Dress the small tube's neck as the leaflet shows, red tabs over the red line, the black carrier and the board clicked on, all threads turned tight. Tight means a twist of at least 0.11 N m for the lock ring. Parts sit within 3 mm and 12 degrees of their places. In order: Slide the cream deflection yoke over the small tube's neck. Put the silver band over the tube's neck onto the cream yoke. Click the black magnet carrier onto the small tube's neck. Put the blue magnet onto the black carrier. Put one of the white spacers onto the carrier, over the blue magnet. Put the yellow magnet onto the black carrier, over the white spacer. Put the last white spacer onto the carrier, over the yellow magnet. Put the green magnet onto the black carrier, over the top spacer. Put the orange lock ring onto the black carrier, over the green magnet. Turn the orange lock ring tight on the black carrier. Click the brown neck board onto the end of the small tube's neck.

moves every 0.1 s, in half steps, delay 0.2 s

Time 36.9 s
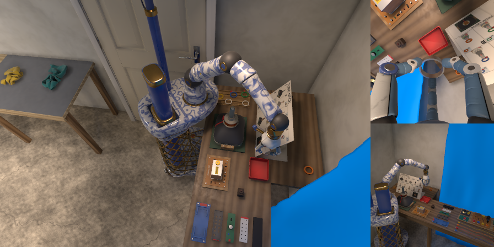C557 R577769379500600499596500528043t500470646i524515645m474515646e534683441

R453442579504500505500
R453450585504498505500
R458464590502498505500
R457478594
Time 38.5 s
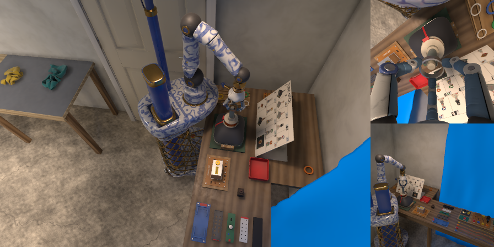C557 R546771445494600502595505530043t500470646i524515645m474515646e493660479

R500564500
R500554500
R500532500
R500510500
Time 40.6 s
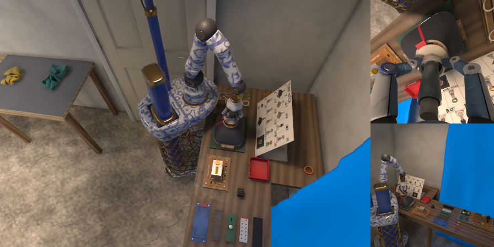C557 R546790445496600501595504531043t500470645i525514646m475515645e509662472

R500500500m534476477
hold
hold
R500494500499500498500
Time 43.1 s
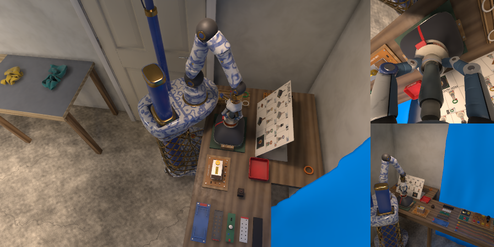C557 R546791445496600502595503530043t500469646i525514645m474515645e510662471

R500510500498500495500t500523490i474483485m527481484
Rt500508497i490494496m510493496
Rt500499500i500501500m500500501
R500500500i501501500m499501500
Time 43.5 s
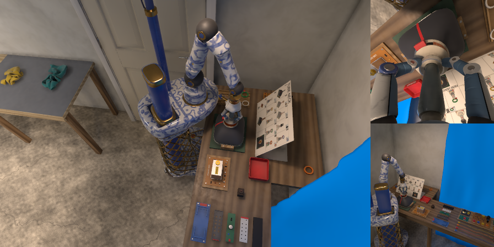C557 R545793445500600500595500530044t500469646i525514646m474515646e510662471

Rt500499500i501501500m499501500
Rt500499500i501501500m499501499
Rt500496500i505503500m496502500
Rt500495500i506503500m495503500
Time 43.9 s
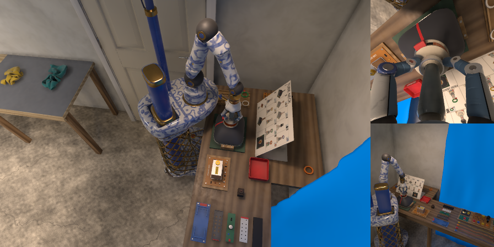C557 R545793445500600500595500530049t500467646i527516646m472516646e510662471

hold
Rt500499501
Ri501501501
hold
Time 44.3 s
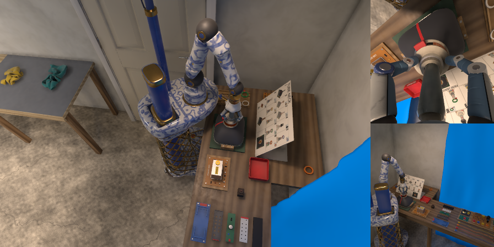C557 R545793445500600500595500530060t500462646i533519646m467519646e510662471

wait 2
R500472500
R500444500
R498424501
R502414499
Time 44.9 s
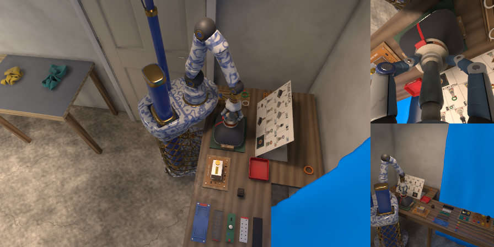C557 R546789445500600500595500530060t500462647i533519647m467519646e507662472

R503416501
R507422506500502500500
R519434522
R533444538
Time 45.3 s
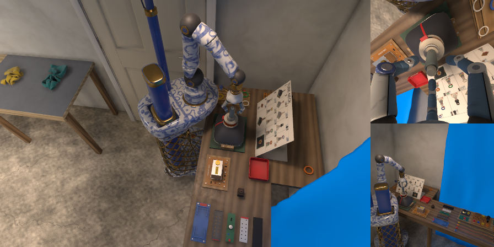C557 R546771445501600500595499530060t500462647i533519647m467519646e492660479

R547442553500502500500
R555436563
R559436567502502499500
R563442570502504499500t500503500i497498500m502499501
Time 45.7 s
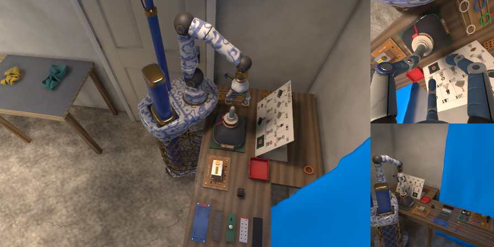C557 R553758454501600499596499529060t500463647i533519647m467519646e485660483

R565456576m504498501
R570472580502502499500t500501500i499499500m501500501
R575486582502502499500t500507498i491495498m508495498
R579500581501504497500t500501500i499499500m502499500
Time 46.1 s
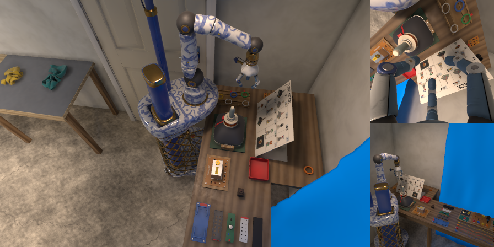C557 R567747470501600499596499527055t500465647i531518647m469518647e489660482

R580510578m501499500
R581518575
R583524572504500498500
R584530569503502497500
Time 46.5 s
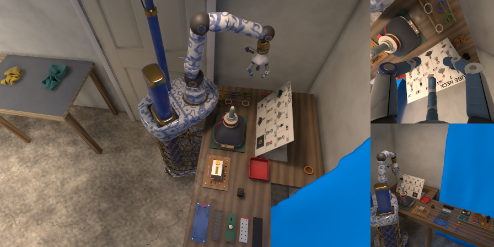C557 R584747487501600499597499525050t500467647i528516647m472516647e503660481

R586536564
R588540559e596538507
R590546551
R590552547503498497500
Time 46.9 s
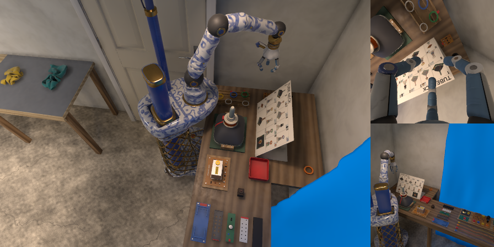C557 R602753502502600499597499524051t500466647i529517647m471517647e523666483

R588560543
R587566535
R587570526
R583574519500498496500
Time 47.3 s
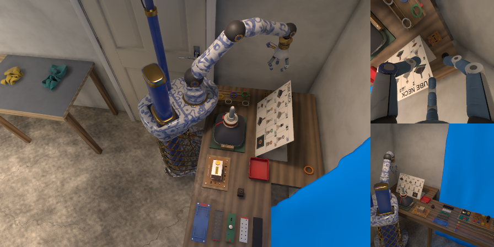C557 R621765512502600500597498525051t500466647i529517647m471517647e543677486

R577582511
R570590499502498495500
R563596489
R557600480501498497500
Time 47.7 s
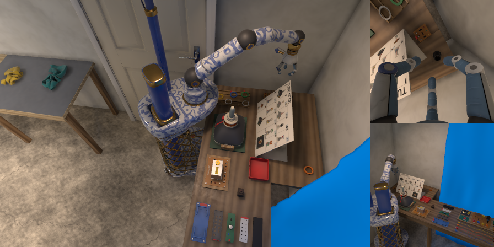C557 R637781516503600500597497526051t500466647i529517647m471517647e560694491

R550602475501496497500
R548604469
R541602466500498496500
R535598466
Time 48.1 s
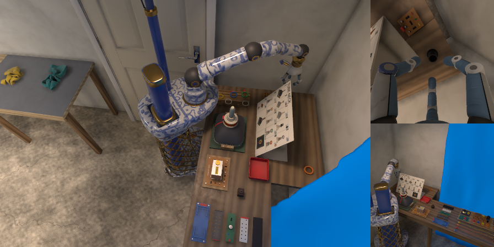C557 R649802512503600501596496527051t500466647i529517647m471517647e570714491

R524582476
R515564484
R507536490499498498500
hold
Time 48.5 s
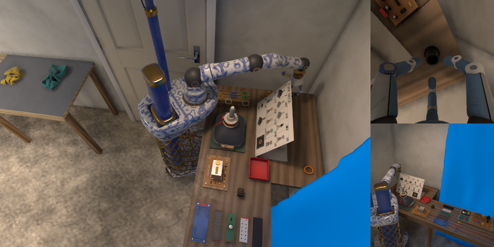C557 R655820506504600501596495528051t500466647i529517647m471517647e575734491

hold
R500500500
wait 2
R502512499
R504526500501500497500
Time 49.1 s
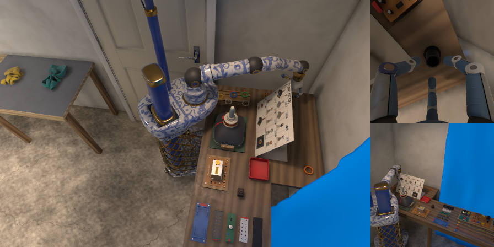C557 R656823506505600501596495529051t500466647i529517647m471517647e576738491

R504534500
R504534500
R503534501499500498500
R503528501
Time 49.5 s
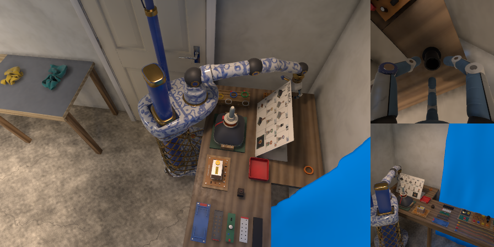C557 R656828506506600501596494529051t500466647i529517647m471517647e576742491

R500516500
R500506500
hold
Rt500503500i497499500m503499500
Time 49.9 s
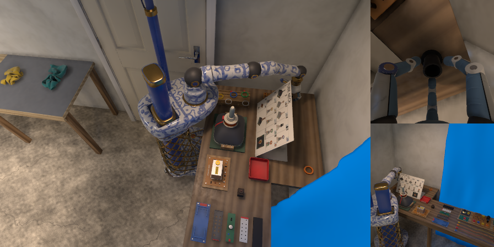C557 R657834506507600501596493529051t500466647i529517647m471517647e576748492

Rt500505500i495497500m505497500
Rt500505500
Rt500505500i495497500m505497500
Rt500505500i495497500m505497500
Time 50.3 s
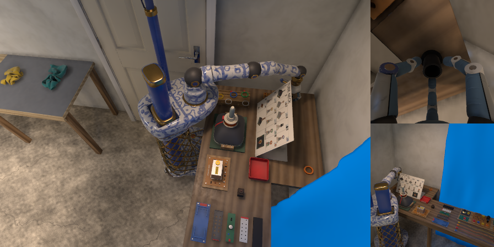C557 R657834506507600501595493529047t500469647i527516647m473516647e576748492

Rt500505500i495497500m505497500
Rt500505500i495497500m505497500
Rt500500499i500500499m505497500
Rt500516493i480488489m519489490
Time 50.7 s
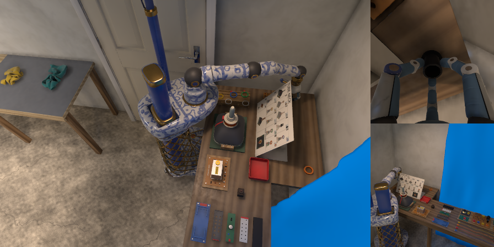C557 R657834506507600501595493529035t500474647i522513647m479512647e576748492

Rt500531482i463479472m535480472
R500498500t500534480i460477468m538478468
R500484500t500530483i464480474m533481474
R500470500t500529484m532480476
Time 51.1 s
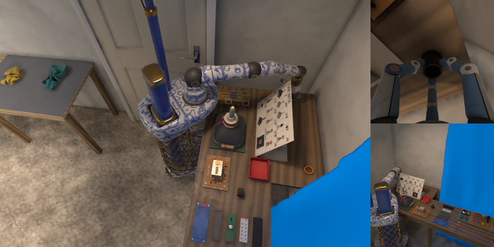C557 R657834506507600501595493529030t500476646i521511646m482511646e576748492

R500464500
R500468500i463481474
R500480500
hold
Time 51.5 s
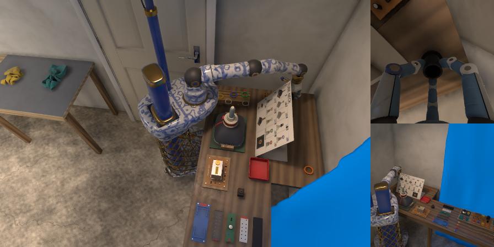C557 R657828506507600501595493529029t500477646i521511646m483511646e576743491

hold
hold
R481478522
R463456543501498502500m531479475
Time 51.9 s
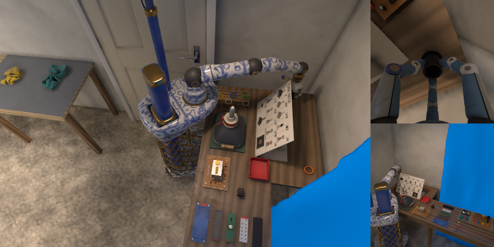C557 R657826506507600501596493529029t500477646i521511646m483511646e576741491

R445440554499494503500t500531482i461480471m533478472
R440434556499494503500t500534479i458478466m537476467e474398510
R436428552499494503500t500537475i456476460m540475461
R433424546499494503500t500538474i455475458m541474459
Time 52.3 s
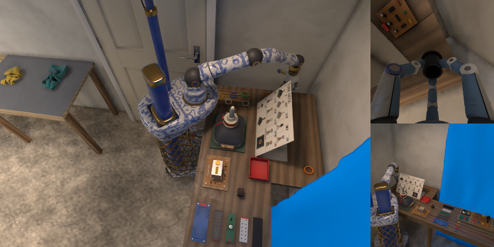C557 R649817515506600501595494531029t500477646i521511646m482511646e574725493

R430424539500494504500
R426424531500494504500i455475457
R425424519500494504500
R424420511500494504500
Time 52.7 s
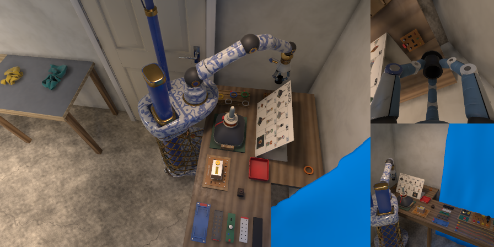C557 R634801524505600501594495535029t500477645i521511646m482511646e565704495

R424422502500494504500
R424424493498494505500
R424424482498494505500
R423424476500494504500
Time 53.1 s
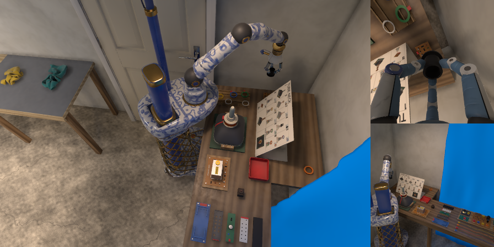C557 R618785526504600501592496539029t500477645i520511646m482511646e553686494

R424428469500494504500
R427430461
R435438459497496503500
R446450463497496503500
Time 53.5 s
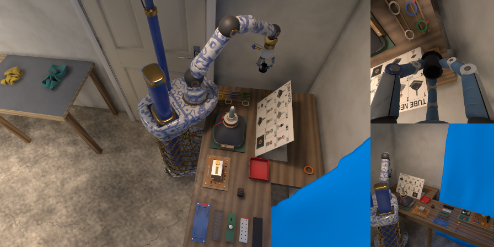C557 R601769521502600501590498543029t500477645i520512646m482511646e536672489

R470470478
hold
R502498499t501536477i456476461m540475462
R500500500501500502500t501531482i461479469m535477470
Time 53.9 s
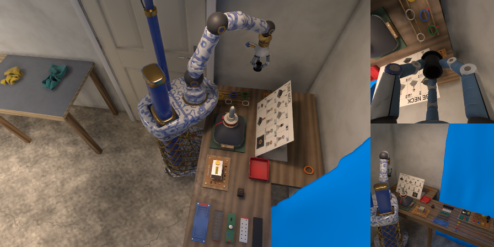C557 R591760515501600500590499545029t500477645i520512646m482511646e522665485

Rt501528485i464480474m531479475
Rt501528485
Rt501528485
B498499494
B493499483
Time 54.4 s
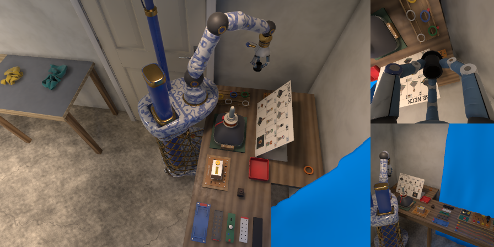C557 R591760515500600500590500545029t500477646i521512646m482511646e523665485

B488498470
B484497458
B480496448
B476496438
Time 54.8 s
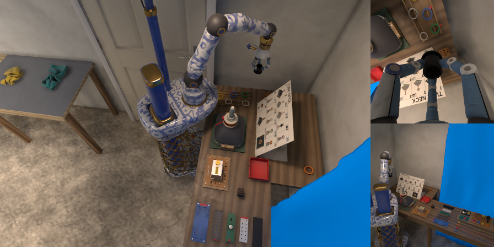C557 R591760508500600500592500540029t500477646i520512646m482511646e521665482

B473495431
B471495427
B470495424
B470495423
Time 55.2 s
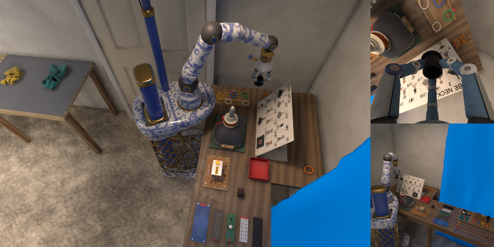C557 R587760481500600500597500523029t500477646i520512646m482511646e514665468

B471495424
B472496428
B474496433
B477496441
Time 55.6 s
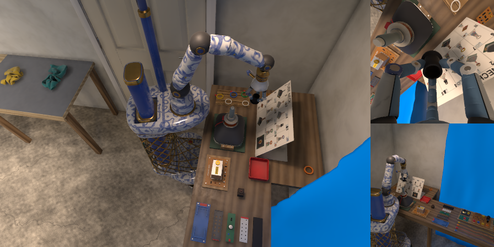C557 R575760449500600500600500501029t500477646i520512646m482511646e501665453

B480496449
B484497460
B489498472
B494499484
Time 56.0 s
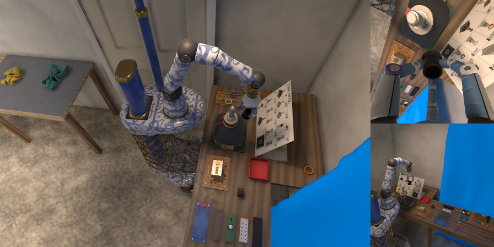C557 R561760425500600500598500482029t500477646i520512646m482511646e488665443

hold
hold
hold
hold
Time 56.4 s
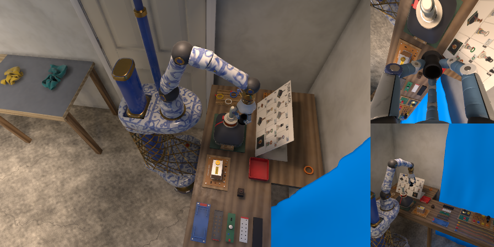C557 R555760419500600500597500477029t500477646i520512646m482511646e484665440

hold
R491498515499504498500
R479498532499510498500
R467496548498514496500
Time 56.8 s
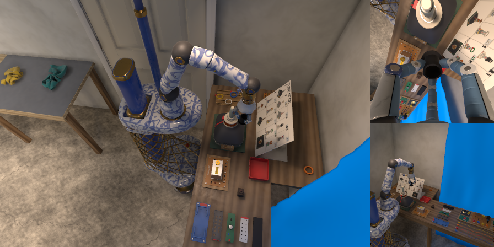C557 R555760419500600500597500477029t500477646i520512646m482511646e484665441

R463494554498516495500
R465494549498514496500t501530483i462479471m534478472
R474496538501512497500t501530483i463479472
R488498521t501528485i464480474m532479475
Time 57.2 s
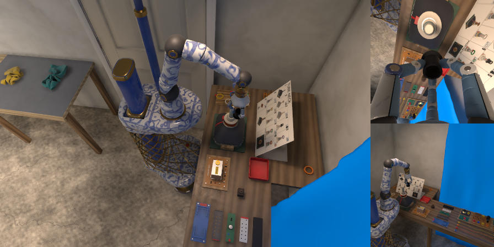C557 R549759430504600498594496467029t500477646i520512646m482511646e477662447

R496500506t501528485
hold
hold
hold
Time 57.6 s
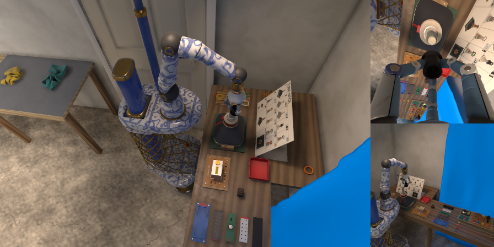C557 R546759434505600499593495463029t500477646i521512646m482511646e472661451

R498500519
R494502540
R493506552
R495510546
R497518528500500500500
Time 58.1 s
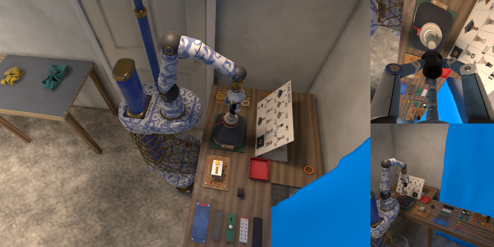C557 R546759438504600499593495463029t500477646i521512646m482511646e471661452

R499528512
R499528503
R498528501t501528485
R498532501t501528485
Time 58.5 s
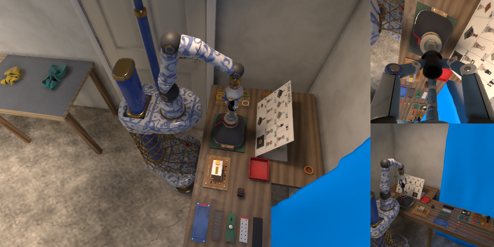C557 R545763444504600498593495463029t500477646i521512646m482511646e472661453

R500536500t501528485
R500546500t501528485
R500552500t501528485
R500550500t501532481i460478468m535477469
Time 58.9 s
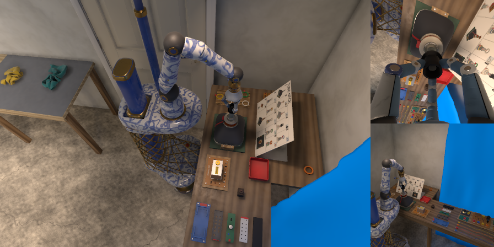C557 R545771444504600498593495463029t500477646i521512646m482511646e476662451

R500544500t501535478i457476463m538475464
R498534501t501538474i455474457m541474458
R498528501t501538474m541474459
R500528500t501538474
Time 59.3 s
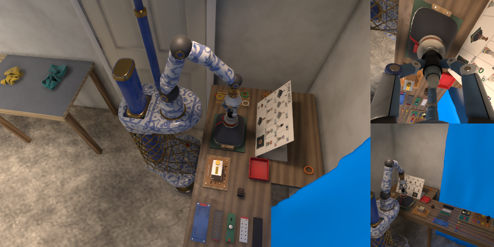C557 R545781444504600498593495463029t500477645i520512646m482510645e482664448

R500528500t501538475
R498520501t501537475
R498514501t500538474i456474459m542475459
R500504500
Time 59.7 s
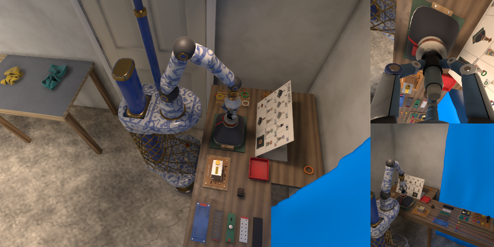C557 R545785444505600498593495463028t500477645i520512645m482510645e485665447

R500494500
R500492500
hold
hold
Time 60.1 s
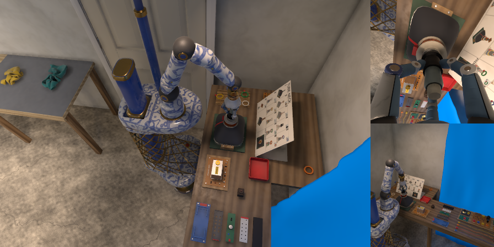C557 R545785444504600498593495463029t500478645i520512645m482511645e485665447

Rt500533482i458476465m536479471
Rt500513496i478487489m520488489
Rt500484507i510506506m488506506
Rt500453505i535521505m463521505
R498498501t500448501i541524502m456525502
Rt500463497i535521498m463521498
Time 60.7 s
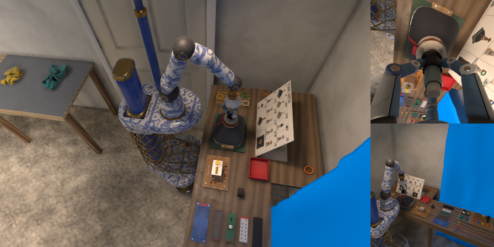C557 R545784444504600498593495463038t500471649i523513649m479512648e485664447

Rt500480495i525514494m474515494
Rt500490497
hold
Rt500496499
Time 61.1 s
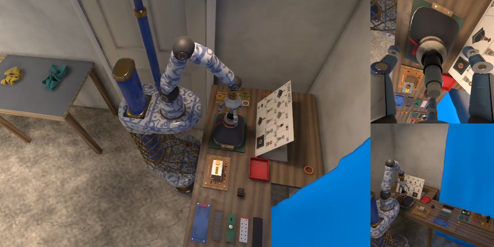C557 R545784444504600498593495463137t500422648i565538649m434538648e484664447

Rt500500499i500500499m501500500
R500482500t500512500i494497500m506497500
R500456500i490494500m510494500
R500434500t500511500i490494500m510494500
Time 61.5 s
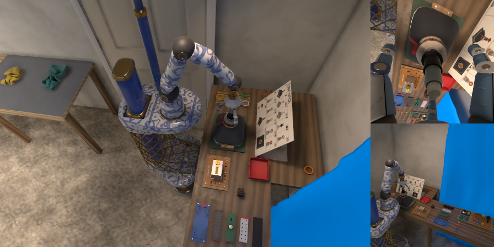C557 R545783444504600498593495463142t500418647i570540647m430541647e484664447

R500420500t500507500i490494500m509495500
R502416510500502500500t500506500i490494500m509495500
R505420526501506502500i490494500m509495500
R511448552501508502500t500505500i490494500m509494500
